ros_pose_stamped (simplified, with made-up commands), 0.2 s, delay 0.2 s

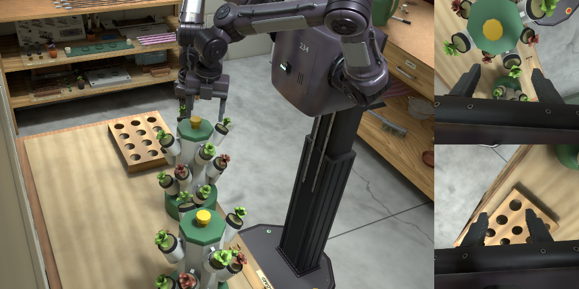R 357 -252 221, 1 1 -100, 74 68 1, 55. L 445 38 416, 0 0 -100, -85 52 -1, 76. Base. Camera 951 952 1138, -41 -67 -62, -88 46 8
right_pose: {position: {x: 0.3567, y: -0.2519, z: 0.2207}, orientation: {x: 0.402, y: 0.916, z: 0.004, w: 0.002}}
right_gripper: {position: 0.0555}
left_pose: {position: {x: 0.4448, y: 0.0380, z: 0.4160}, orientation: {x: -0.488, y: 0.873, z: -0.002, w: 0.001}}
left_gripper: {position: 0.0760}
base: {forward: 0.0000, left: 0.0000, turn_left: 0.000}

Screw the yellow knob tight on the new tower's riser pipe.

right_pose: {position: {x: 0.3575, y: -0.2516, z: 0.2206}, orientation: {x: 0.402, y: 0.916, z: 0.003, w: 0.001}}
left_pose: {position: {x: 0.4528, y: 0.1362, z: 0.4125}, orientation: {x: -0.488, y: 0.873, z: 0.000, w: 0.001}}
left_gripper: {position: 0.0763}
base: {forward: 0.0000, left: 0.0001, turn_left: 0.000}
